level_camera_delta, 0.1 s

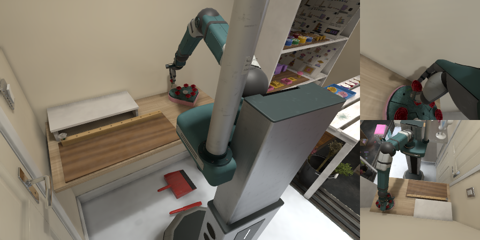R -15 600 1199, 0 100 -1, -31 1 95, 16, tips 15 25 124, 15 69 125, 6 43 69. Base. Camera 734, 3 61 79, 100 -6 0

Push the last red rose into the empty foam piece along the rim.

R503518503500501500496t500503500i500497500m500500500
